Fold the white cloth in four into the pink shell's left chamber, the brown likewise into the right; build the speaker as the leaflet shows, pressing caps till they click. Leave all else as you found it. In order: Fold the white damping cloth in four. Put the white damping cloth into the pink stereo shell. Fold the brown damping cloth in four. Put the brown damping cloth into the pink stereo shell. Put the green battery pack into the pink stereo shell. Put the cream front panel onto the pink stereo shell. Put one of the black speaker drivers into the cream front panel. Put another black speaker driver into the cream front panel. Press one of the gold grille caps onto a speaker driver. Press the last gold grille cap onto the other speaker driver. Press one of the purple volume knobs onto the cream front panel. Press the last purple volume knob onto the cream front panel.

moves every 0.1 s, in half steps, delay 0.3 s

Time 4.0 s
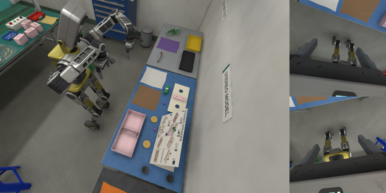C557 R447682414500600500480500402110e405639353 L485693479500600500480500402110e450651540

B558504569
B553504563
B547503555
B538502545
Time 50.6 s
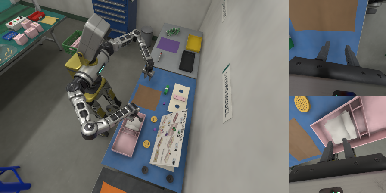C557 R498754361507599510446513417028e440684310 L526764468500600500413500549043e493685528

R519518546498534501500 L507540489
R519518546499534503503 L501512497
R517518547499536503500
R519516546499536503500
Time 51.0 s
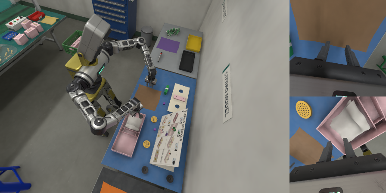C557 R502758372508600506425510434032e450684317 L533778456500600500405500532043e502691513

R519516546499536503500
R519518546499536503503
R520518548499534503500
R520516548499534503500
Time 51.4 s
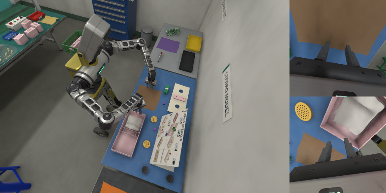C557 R506762382507600503410507457035e459687326 L533780456500600500405500532043e502692513

R519516546499536503500
R519516546501536502503
R518518549501534504500
R520518548501534504500
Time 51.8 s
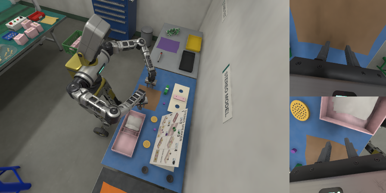C557 R511766393505600500402505483038e466690337 L533780456501600500405501532043e502692513

R520522548501536502500
R516530545501534502503
R513542536501526502500
R511548524501518502500
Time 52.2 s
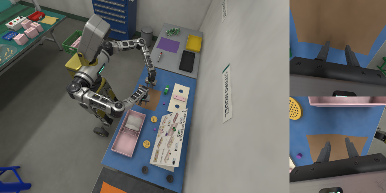C557 R515770403502600500401502510041e471694349 L533780456501600500405501532043e502692513

R504532511500508500500
R501510504
R500500500
hold
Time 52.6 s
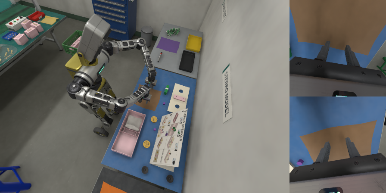C557 R518778411499600500405499531044e473701360 L533780456501600500405501532043e502692513

R502504499 L502504499
R503522497 L504522499
R503542497 L505540496
R503538497 L503538497
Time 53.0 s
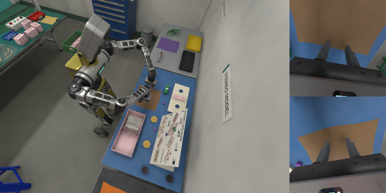C557 R518780412500600500405500531044e473702360 L533780456501600500405501532043e502692513

R501524497500500500489 L502524499500500500490
L502510499
R499504498500500500485 L501504502500500500487
hold
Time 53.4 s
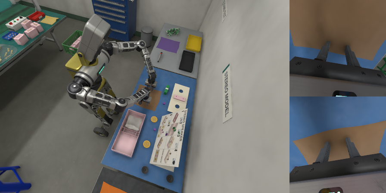C557 R519787411500600500405500531044e473705362 L534787456500600500405500532043e503695510

R499504496500500500490 L501504504500500500490
L502504506
R500504494500502500494 L502504506500498500494
R500504494498502501494 L502504506500498500494
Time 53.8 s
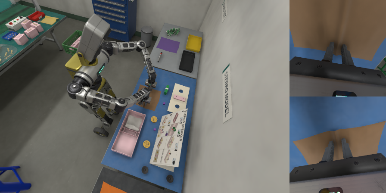C557 R519787411500600500405500531013e472706363 L534787456500600500405500532012e503696510

R500504494498500501495 L502504506500500500495
hold
R500504494
hold
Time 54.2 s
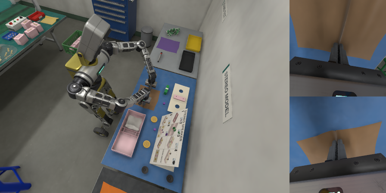C557 R519787411500600500405500532003e472706362 L534787456500600499405500531002e503696510

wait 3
R508476493 L509478501
R518448491497500499500 L518450496501500497500e501472504
R526430490499500496500 L524430491501500496500e504462501
R531426491499500496500 L528424490501500496500
